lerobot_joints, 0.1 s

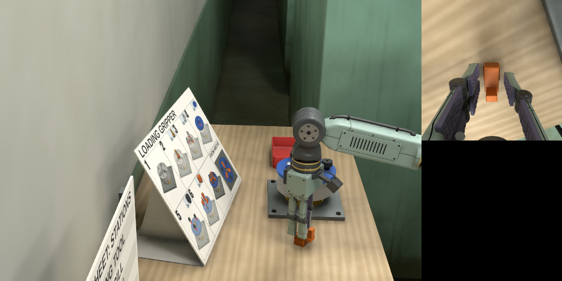R joints -96 101 80 80 -99 -102 27, 552 476 909, 0 0 -100, -21 -98 0, 34. Torso joints 587. Base. Camera 291 1678 1656, 34 -85 -40, -93 -38 0
{"j1.pos": -96.4, "j2.pos": 100.9, "j3.pos": 80.3, "j4.pos": 80.0, "j5.pos": -99.3, "j6.pos": -101.6, "j7.pos": 27.0, "grip.pos": 29, "t1.pos": 586.9, "forward.pos": 0.0, "left.pos": 0.0, "turn_left.pos": 0.0}

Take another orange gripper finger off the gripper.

{"j1.pos": -96.1, "j2.pos": 104.1, "j3.pos": 78.0, "j4.pos": 80.2, "j5.pos": -102.3, "j6.pos": -104.2, "j7.pos": 28.6, "grip.pos": 31, "t1.pos": 586.8, "forward.pos": 0.0, "left.pos": 0.2, "turn_left.pos": 0.0}
